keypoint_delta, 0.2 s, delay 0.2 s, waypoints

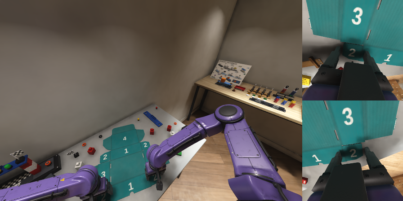R 20 665 215, -3 100 -2, 95 3 31, 74. L -240 665 131, 4 100 1, 95 -4 31, 74. Base. Camera 688, 0 58 81, 100 0 0

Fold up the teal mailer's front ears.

R494512497499499501499499500 L508512501500499501500499501
